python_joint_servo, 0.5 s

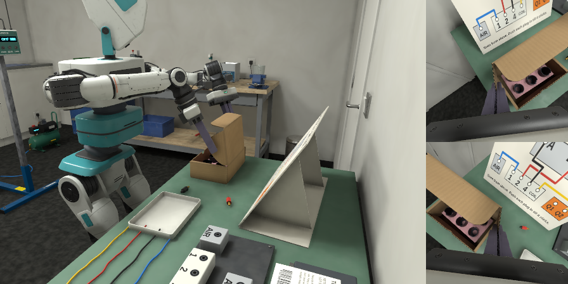R joints 99 41 -93 101 -100 71 34, 572 -134 130, 42 17 -89, 47 -88 6, 2. L joints 81 33 -70 100 -113 86 34, 571 103 130, 43 -17 -89, -46 -89 -5, 2. Torso joints 335. Base. Camera 913 -985 479, -35 87 -33, 93 37 0
right.servo_j([1.733, 0.708, -1.624, 1.757, -1.746, 1.232, 0.594])
right.gripper.move(0.002)
left.servo_j([1.421, 0.585, -1.216, 1.737, -1.971, 1.500, 0.594])
left.gripper.move(0.002)
torso.move(0.335)
base.move(0.000, 0.000, 0.000)

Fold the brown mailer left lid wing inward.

right.servo_j([1.764, 0.645, -1.683, 1.863, -1.916, 1.287, 1.096])
right.gripper.move(0.000)
left.servo_j([1.409, 0.515, -1.253, 1.824, -2.142, 1.592, 1.021])
left.gripper.move(0.000)
